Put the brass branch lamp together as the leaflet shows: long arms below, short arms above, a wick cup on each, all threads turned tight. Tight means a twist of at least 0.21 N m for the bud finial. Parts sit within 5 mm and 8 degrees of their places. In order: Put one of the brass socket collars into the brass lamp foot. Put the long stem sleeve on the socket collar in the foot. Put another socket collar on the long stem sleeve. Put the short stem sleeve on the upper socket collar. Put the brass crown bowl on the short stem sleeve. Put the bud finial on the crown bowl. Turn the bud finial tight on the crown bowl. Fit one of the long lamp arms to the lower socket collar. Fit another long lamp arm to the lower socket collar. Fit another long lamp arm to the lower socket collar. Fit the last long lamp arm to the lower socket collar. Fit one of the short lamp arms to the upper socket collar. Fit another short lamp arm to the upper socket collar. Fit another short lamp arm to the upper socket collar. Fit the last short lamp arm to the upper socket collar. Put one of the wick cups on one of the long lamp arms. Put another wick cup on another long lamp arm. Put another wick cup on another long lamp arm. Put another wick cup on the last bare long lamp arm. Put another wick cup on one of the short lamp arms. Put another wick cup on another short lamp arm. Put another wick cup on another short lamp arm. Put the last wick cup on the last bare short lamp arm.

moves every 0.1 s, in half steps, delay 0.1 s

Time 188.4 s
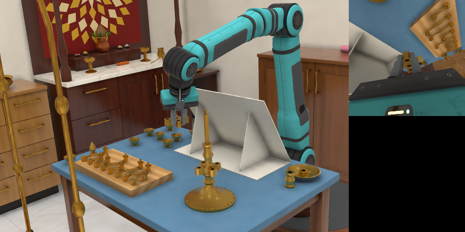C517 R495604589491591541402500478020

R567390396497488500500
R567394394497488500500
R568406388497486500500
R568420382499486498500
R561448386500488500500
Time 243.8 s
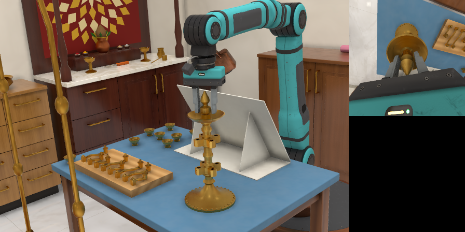C517 R515587554500600500406500535038

hold
hold
R501496504500454500500
R501498504500410500500
R501498504500370500500
R503498503500354500500
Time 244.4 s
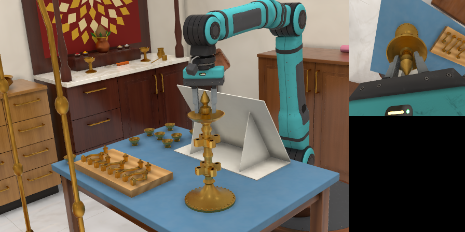C517 R515587554500600500401500512038

R503496503500348500500
R503496503500346500500
R501496502500346500500
R501498502500348500500
R501498502498348501500
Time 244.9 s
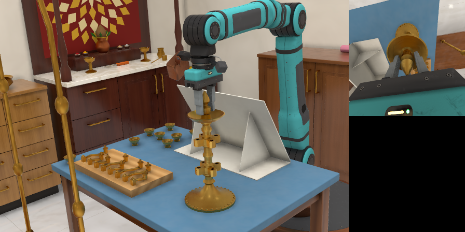C517 R515587554500600500436501423038

R503498503498348501500
R501496504498346501500
R501496504500346500500
R500496503500346500500
R500498503499348498500
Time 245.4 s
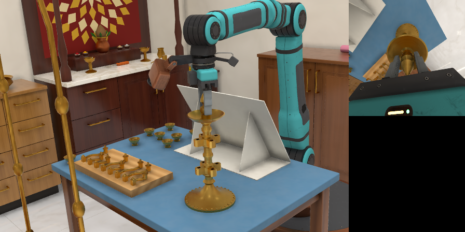C517 R515587554500600501531501405038

R501498502499348498500
R503498503499348498500
R503498503497346500500
R503496503497346500500
R501496504497346500500
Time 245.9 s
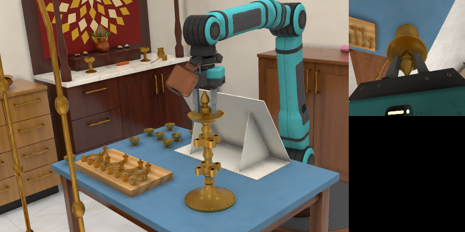C517 R515587554500600500597500475038

R500496503500346500500
R500498503500348500500
R500498503500348500500
R503498503500348500500
R503496503500346500500
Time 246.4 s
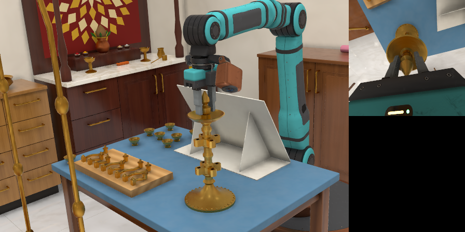C517 R515587554500600500572500569038

R503496503500346500500
R501496502500346500500
R500498503502348499500
R500498503502354499500
R500498503502392499500
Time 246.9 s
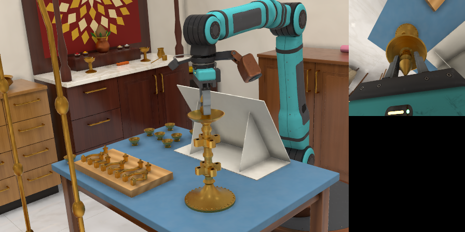C517 R515587554500600500480500598038

R501498502500436500500
hold
R503496503501492502462
R503496503
hold
